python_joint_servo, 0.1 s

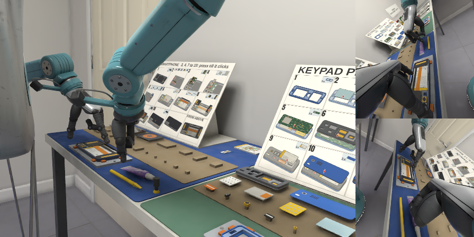R joints 97 46 -142 133 4 -36 79, 312 -133 41, 0 0 -100, 57 82 0, 0, tips 23 44 83, 17 49 125, 6 44 75. L joints 25 42 -60 132 27 -64 18, 310 77 41, 0 0 -100, -59 81 0, 72, tips 15 13 123, 15 -105 124, 6 -44 74. Torso joints 336. Base. Camera 24 -680 252, 61 77 -19, 78 -62 4
right.servo_j([1.697, 0.795, -2.482, 2.318, 0.064, -0.621, 1.383])
right.gripper.move(0.000)
right.move_thumb(0.023, 0.044, 0.083)
right.move_index(0.017, 0.049, 0.125)
right.move_middle(0.006, 0.044, 0.075)
left.servo_j([0.438, 0.742, -1.048, 2.297, 0.470, -1.123, 0.308])
left.gripper.move(0.072)
left.move_thumb(0.015, 0.013, 0.123)
left.move_index(0.015, -0.105, 0.124)
left.move_middle(0.006, -0.044, 0.074)
torso.move(0.336)
base.move(0.000, 0.000, 0.000)

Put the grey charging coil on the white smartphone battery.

right.servo_j([1.692, 0.781, -2.473, 2.314, 0.072, -0.628, 1.387])
right.move_thumb(0.022, 0.044, 0.081)
right.move_index(0.017, 0.047, 0.125)
right.move_middle(0.006, 0.044, 0.074)
left.servo_j([0.454, 0.743, -1.047, 2.281, 0.495, -1.112, 0.290])
left.gripper.move(0.067)
left.move_thumb(0.015, 0.007, 0.125)
left.move_index(0.015, -0.101, 0.126)
left.move_middle(0.006, -0.043, 0.075)
